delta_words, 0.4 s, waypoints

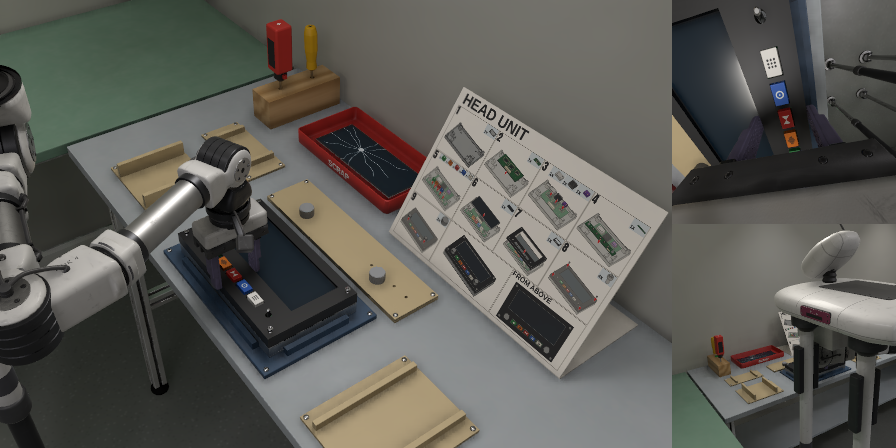R -160 892 915, 0 100 0, -81 0 -58, 61. Base. Camera 1804, 1 65 76, 100 -1 0

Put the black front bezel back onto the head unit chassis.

R cw 1 open 17 B500500500
